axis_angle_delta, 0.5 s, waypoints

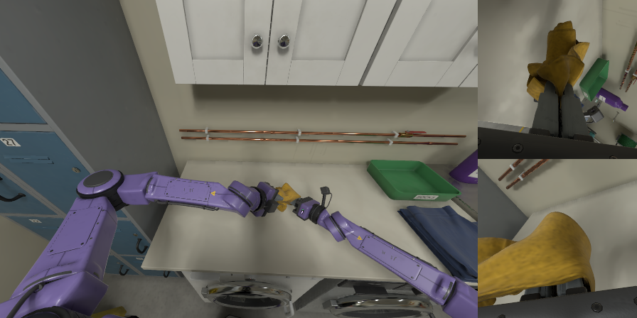R 576 -90 134, 63 75 -21, 64 -65 -42, 8. L 489 -48 208, 56 -55 -62, 53 -34 78, 7. Base. Head 11 40. Camera 133 17 675, 75 15 -64, 20 -98 0

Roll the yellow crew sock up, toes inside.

right position: 0.0 0.0 -0.1; rotation: 0.63 0.75 -0.21 17.8; gripper: 0.6
left position: 0.3 -0.1 -2.0; rotation: -0.12 0.68 -0.72 0.7; gripper: 0.5
base: 0.0 0.0 0.0
